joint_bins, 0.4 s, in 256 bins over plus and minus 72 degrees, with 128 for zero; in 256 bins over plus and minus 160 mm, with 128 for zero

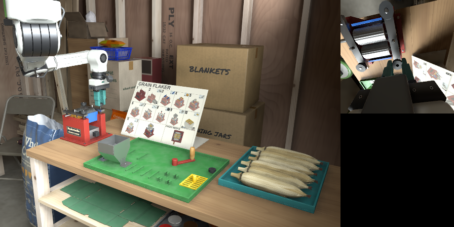R joints -65 71 79 68 -68 -93 -91, 843 270 177, 0 0 -100, 100 0 0, 26. Torso joints 554. Base. Camera -237 -798 544, 82 50 -27, 52 -85 2

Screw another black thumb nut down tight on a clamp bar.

128 127 128 127 129 129 128 2 128 128 128 128
